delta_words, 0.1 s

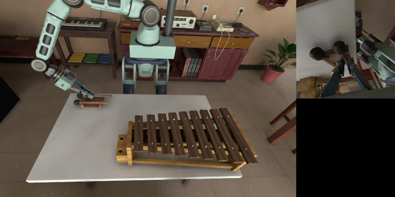R -313 602 616, 68 73 3, -4 -1 100, 10. Base. Camera 1376, 4 71 71, 100 -5 0

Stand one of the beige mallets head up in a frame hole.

R up 3 tipaway 0 close 10 B500500500
